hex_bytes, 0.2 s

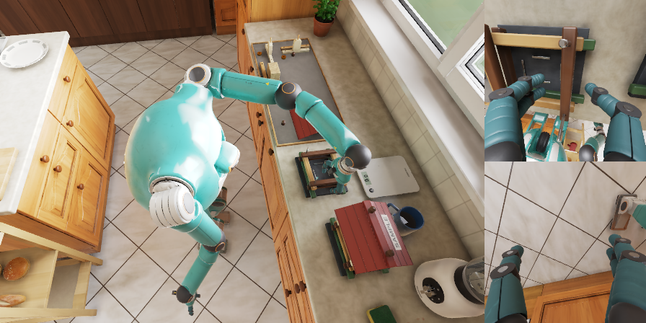R -242 1452 67, 1 100 0, 8 0 100, 126, tips 0 -75 146, 12 74 147, -12 74 147. L 330 882 431, -3 99 16, 14 16 -98, 61, tips 0 40 145, 12 -39 147, -12 -39 146. Base. Camera 1866, 0 86 50, 100 0 0

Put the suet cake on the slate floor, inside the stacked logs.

8008008008008008000008008008008008008008008008007E37137178108007A4832800800800800800800800800800800800800
